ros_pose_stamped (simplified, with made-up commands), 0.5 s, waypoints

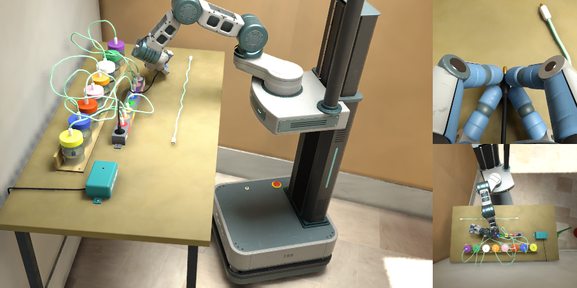R 454 -392 44, -40 -69 -60, -39 72 -57, 16, tips 0 -16 155, 14 0 153, 0 19 156, -18 0 156. Base. Camera 734 1453 1049, -23 -76 -61, -97 24 6
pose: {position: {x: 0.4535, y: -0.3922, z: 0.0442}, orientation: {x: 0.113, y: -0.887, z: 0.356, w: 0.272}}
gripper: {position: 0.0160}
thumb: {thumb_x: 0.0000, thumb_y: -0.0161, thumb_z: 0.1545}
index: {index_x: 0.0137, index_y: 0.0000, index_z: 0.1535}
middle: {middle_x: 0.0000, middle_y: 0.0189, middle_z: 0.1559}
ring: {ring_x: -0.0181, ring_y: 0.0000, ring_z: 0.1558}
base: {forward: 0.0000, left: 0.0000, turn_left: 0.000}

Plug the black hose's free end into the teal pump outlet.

pose: {position: {x: 0.4536, y: -0.3920, z: 0.0733}, orientation: {x: 0.112, y: -0.886, z: 0.357, w: 0.273}}
gripper: {position: 0.0015}
thumb: {thumb_x: 0.0000, thumb_y: -0.0166, thumb_z: 0.1543}
index: {index_x: 0.0132, index_y: 0.0000, index_z: 0.1530}
middle: {middle_x: 0.0000, middle_y: 0.0126, middle_z: 0.1533}
ring: {ring_x: -0.0125, ring_y: 0.0000, ring_z: 0.1534}
